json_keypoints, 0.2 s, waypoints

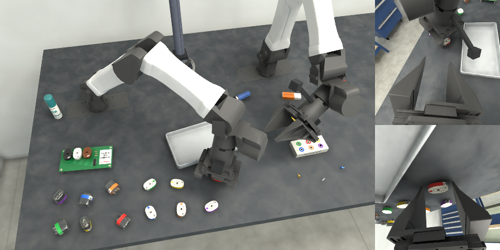R 420 -1 16, 31 -22 -93, 55 83 -1, 56. L 396 148 136, 31 -80 -52, -93 -15 -33, 46. Camera 788 -183 820, -56 15 -81, 26 97 -1
{"right": {"points": [382.5, 25.3, 126.6, 398.7, -32.7, 16.0, 440.7, 30.6, 15.1]}, "left": {"points": [357.9, 243.6, 197.8, 364.9, 142.9, 125.0, 426.4, 153.0, 146.8]}}

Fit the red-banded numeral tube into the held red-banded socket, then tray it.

{"right": {"points": [382.8, 25.0, 126.5, 407.5, -20.2, 15.7, 432.5, 17.5, 15.2]}, "left": {"points": [358.0, 243.5, 197.9, 364.7, 142.9, 124.9, 426.6, 153.0, 146.9]}}
